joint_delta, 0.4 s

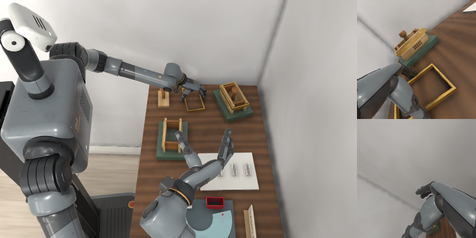R joints 7 44 24 120 -76 59 -118, 467 -194 1443, 5 100 3, 99 -5 -10, 96, tips 17 -13 122, 29 106 123, 6 107 125, -18 107 121. L joints 2 48 -22 88 30 -38 28, 550 420 876, 2 0 -100, -100 -6 -2, 96, tips 17 13 122, 29 -105 124, 6 -107 125, -13 -40 66. Torso joints 824. Camera 364 -571 2024, 7 60 -80, 99 -11 0

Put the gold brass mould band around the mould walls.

L500500500500500500500480t500490501i499503501m500507500r500500500
